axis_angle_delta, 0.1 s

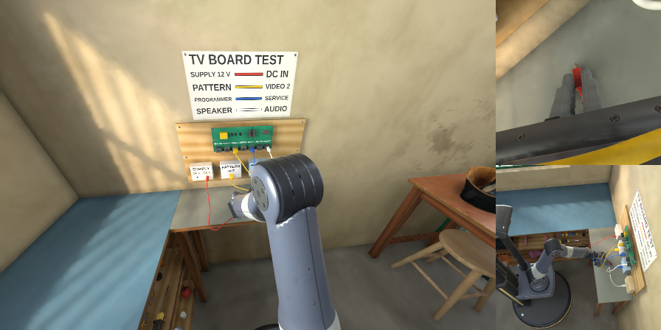R 621 60 799, 79 -23 -57, -38 -91 -14, 11. Base. Head -8 32. Camera 30 141 1358, 84 -12 -53, -14 -99 0

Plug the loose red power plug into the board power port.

position: 0.0 0.0 -0.1; rotation: 0.18 0.87 -0.45 0.1; gripper: 0.0
base: 0.0 0.0 0.0
